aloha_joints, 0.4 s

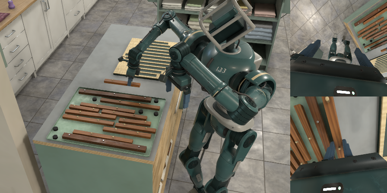R joints 76 103 -100 119 70 -62 65, 300 -499 83, 14 -13 -98, -68 -73 0, 25. L joints 115 31 -75 93 -64 115 -108, 398 123 447, 0 0 -100, 0 -100 0, 110. Torso joints 480. Base. Camera 1015 972 1297, -38 -68 -63, -87 49 -1
[2.014, 0.537, -1.301, 1.631, -1.117, 2.014, -1.889, 1.00, 1.321, 1.795, -1.743, 2.072, 1.222, -1.089, 1.133, 0.23, 0.480, 0.000, 0.000, 0.000]

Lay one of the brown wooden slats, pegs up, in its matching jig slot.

[2.011, 0.539, -1.302, 1.637, -1.120, 2.010, -1.888, 1.00, 1.273, 2.081, -1.799, 2.113, 1.265, -0.951, 0.890, 0.00, 0.481, 0.000, 0.000, 0.000]
